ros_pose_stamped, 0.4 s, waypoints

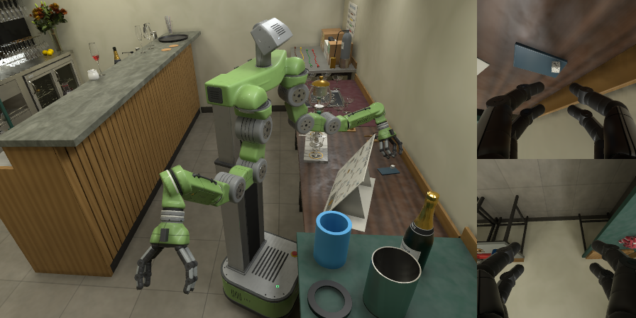R 158 -814 373, 26 -66 -71, 93 38 0, 99, tips 19 -58 147, 18 58 147, -18 58 147, -18 -58 147. L 544 517 91, 52 -32 -79, 53 85 0, 34, tips 18 25 147, 18 -25 147, -18 -25 147, -18 25 147. Base. Camera 592 -1113 1022, -46 71 -53, 86 50 -7
right_pose: {position: {x: 0.1578, y: -0.8136, z: 0.3725}, orientation: {x: 0.516, y: 0.767, z: -0.214, w: 0.317}}
right_gripper: {position: 0.0995}
right_thumb: {thumb_x: 0.0188, thumb_y: -0.0578, thumb_z: 0.1466}
right_index: {index_x: 0.0184, index_y: 0.0577, index_z: 0.1471}
right_middle: {middle_x: -0.0184, middle_y: 0.0580, middle_z: 0.1469}
right_ring: {ring_x: -0.0184, ring_y: -0.0584, ring_z: 0.1469}
left_pose: {position: {x: 0.5438, y: 0.5167, z: 0.0909}, orientation: {x: 0.258, y: 0.911, z: -0.088, w: 0.310}}
left_gripper: {position: 0.0342}
left_thumb: {thumb_x: 0.0183, thumb_y: 0.0252, thumb_z: 0.1468}
left_index: {index_x: 0.0184, index_y: -0.0250, index_z: 0.1465}
left_middle: {middle_x: -0.0184, middle_y: -0.0248, middle_z: 0.1467}
left_ring: {ring_x: -0.0184, ring_y: 0.0249, ring_z: 0.1467}
base: {forward: 0.0000, left: 0.0000, turn_left: 0.000}

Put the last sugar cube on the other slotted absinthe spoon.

right_pose: {position: {x: 0.1577, y: -0.8138, z: 0.3723}, orientation: {x: 0.516, y: 0.766, z: -0.214, w: 0.317}}
right_gripper: {position: 0.0998}
right_thumb: {thumb_x: 0.0187, thumb_y: -0.0579, thumb_z: 0.1466}
right_index: {index_x: 0.0184, index_y: 0.0580, index_z: 0.1471}
right_middle: {middle_x: -0.0184, middle_y: 0.0585, middle_z: 0.1467}
right_ring: {ring_x: -0.0184, ring_y: -0.0583, ring_z: 0.1469}
left_pose: {position: {x: 0.5615, y: 0.5025, z: 0.0349}, orientation: {x: 0.276, y: 0.904, z: -0.097, w: 0.312}}
left_gripper: {position: 0.0339}
left_index: {index_x: 0.0184, index_y: -0.0251, index_z: 0.1465}
left_middle: {middle_x: -0.0184, middle_y: -0.0253, middle_z: 0.1466}
left_ring: {ring_x: -0.0184, ring_y: 0.0250, ring_z: 0.1467}
base: {forward: 0.0001, left: -0.0001, turn_left: 0.000}
